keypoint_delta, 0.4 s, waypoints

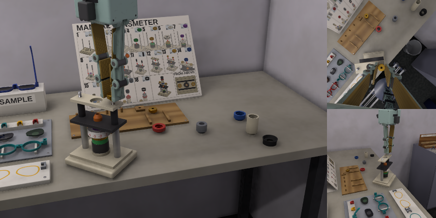R -124 333 832, 0 100 0, 74 0 -67, 26. Base. Camera 547, 0 42 91, 100 1 0

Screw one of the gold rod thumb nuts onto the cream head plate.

R500506500519501483481501518 B500500500
